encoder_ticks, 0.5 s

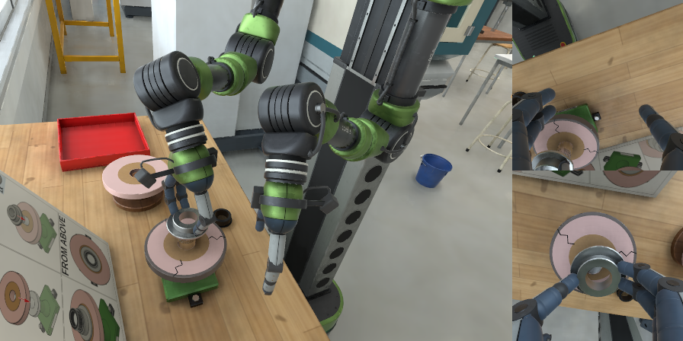R joints -43 30 75 35 -84 121, 474 231 145, 0 0 -100, 25 -97 0, 45, tips 0 -31 145, 12 32 146, -12 31 146. L joints 14 -13 131 -30 -90 -137, 378 353 152, -1 0 -100, 43 90 0, 104, tips 0 61 146, 12 -60 147, -12 -60 147. Torso joints 743. Base. Camera 603 631 577, -43 -68 -60, -89 43 15
1559,2388,2901,2441,1091,3430,45,0,-31,145,12,32,146,-12,31,146,2206,1903,3534,1707,1023,491,104,0,61,146,12,-60,147,-12,-60,147,743,0,0,2048

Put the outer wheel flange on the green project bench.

1605,2192,3143,2454,1031,3425,31,0,-7,137,12,12,141,-12,10,141,2207,1903,3533,1707,1024,491,105,0,62,146,12,-60,147,-12,-60,147,743,0,0,2048
